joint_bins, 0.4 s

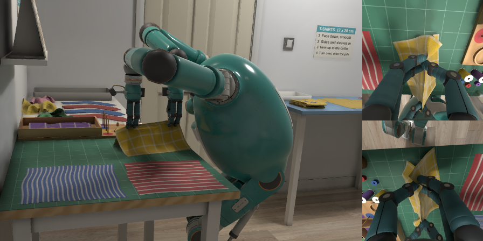R joints 151 12 -83 104 114 -72 11, 229 170 92, 1 1 -100, -33 94 0, 0, tips 0 -14 143, 12 -3 144, -12 -2 144. L joints 115 88 -69 136 -75 88 4, 375 217 90, 2 0 -100, 33 -95 1, 0, tips 0 6 142, 12 -1 146, -12 -4 144. Torso joints 351. Base. Camera 205 1540 412, 0 -98 -22, -100 -1 6

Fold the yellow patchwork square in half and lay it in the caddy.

136 135 136 123 135 117 121 0 128 128 128 128 128 128 128 128 128 141 128 137 120 141 143 126 0 128 128 128 128 128 128 128 128 128 127 128 128 128
